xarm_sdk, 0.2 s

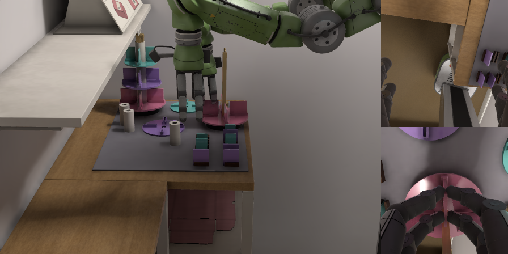R 488 -138 88, -7 -5 -100, 33 -94 3, 0, tips 18 -5 146, 18 9 146, -18 9 146, -18 -6 146. L 431 301 232, 0 0 -100, 30 -95 0, 126, tips 18 74 147, 18 -74 147, -18 -74 147, -18 74 147. Base. Camera 88 1607 721, 23 -90 -37, -97 -25 -1
right.set_servo_cartesian([487.7, -138.5, 87.6, 178.4, 5.0, 19.4])
right.set_gripper_position(0)
right.move_thumb(18.4, -5.3, 146.5)
right.move_index(18.4, 9.1, 146.3)
right.move_middle(-18.4, 8.6, 145.9)
right.move_ring(-18.4, -6.0, 146.0)
left.set_servo_cartesian([430.8, 301.1, 231.6, 179.9, 0.1, 17.5])
left.set_gripper_position(850)
left.move_thumb(18.4, 74.0, 146.6)
left.move_index(18.4, -74.1, 146.5)
left.move_middle(-18.4, -74.1, 146.5)
left.move_ring(-18.4, 74.1, 146.5)
base.move(0.0, 0.0, 0.0)

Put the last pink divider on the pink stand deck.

right.set_servo_cartesian([487.6, -137.9, 83.0, 178.4, 5.0, 19.4])
right.move_thumb(18.4, 8.7, 139.3)
right.move_index(18.4, -10.5, 136.7)
right.move_middle(-18.4, -9.5, 137.1)
right.move_ring(-18.4, 11.9, 136.4)
left.set_servo_cartesian([430.6, 300.8, 231.7, 179.9, 0.2, 17.5])
base.move(-0.1, -0.1, 0.0)
